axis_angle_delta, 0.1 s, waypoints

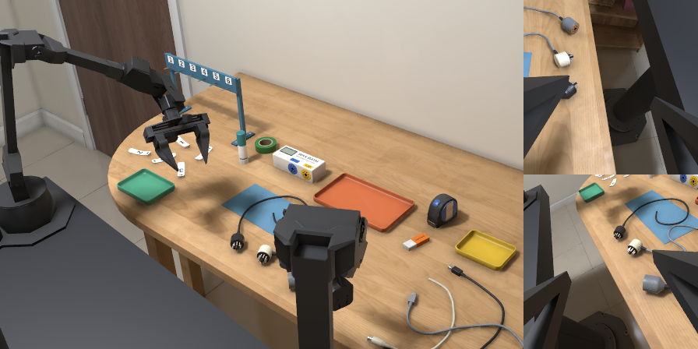R 328 -148 205, 16 87 -46, 98 -21 -6, 66. L 361 211 209, -26 -75 -61, -96 27 8, 66. Camera -359 -907 1051, 53 64 -56, 73 -68 -8

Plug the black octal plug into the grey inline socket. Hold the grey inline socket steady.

right position: 1.5 0.5 -1.8; rotation: -0.20 -0.27 0.94 11.4
left position: 1.2 -1.5 -1.9; rotation: 0.21 0.08 -0.97 5.7
